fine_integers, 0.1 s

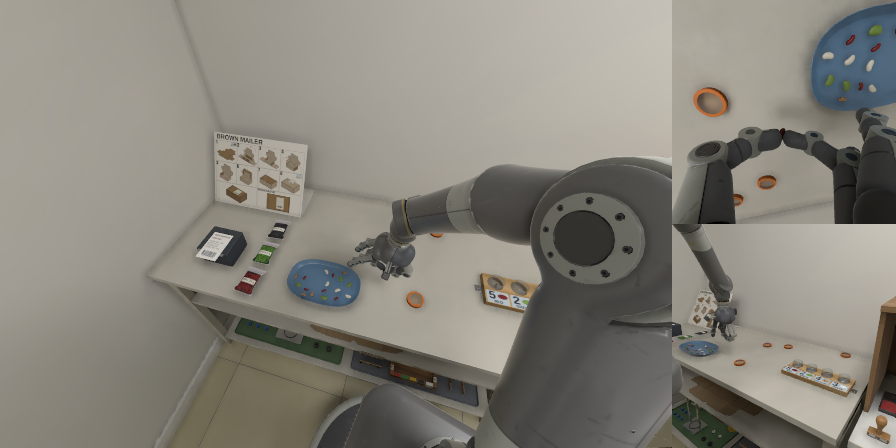R 460 270 93, 9 12 -99, -6 99 12, 1, tips 0 -15 158, 30 101 174, 0 9 160, -30 100 174. Base. Camera 10 195 763, 60 33 -73, 48 -88 0
46021,26967,9254,-762,30400,1825,87,0,-1510,15780,3034,10128,17352,0,907,16038,-3034,10030,17352,0,0,0

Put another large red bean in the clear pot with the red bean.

48517,22279,9248,1044,30432,1641,0,0,-1224,15573,3034,10127,17353,0,432,15746,-3034,10128,17328,-3,0,5
